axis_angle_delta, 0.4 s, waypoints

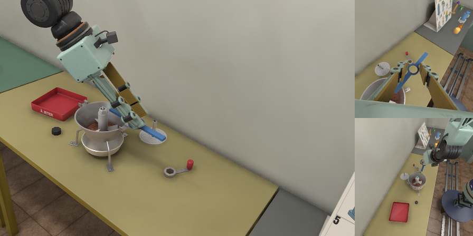R 633 9 218, 34 -52 -78, -84 -54 -1, 43. Camera 71 -470 714, 71 44 -55, 59 -80 12

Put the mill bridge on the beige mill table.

position: -0.9 -7.2 -6.0; rotation: -0.82 -0.05 0.56 0.7; gripper: 3.3
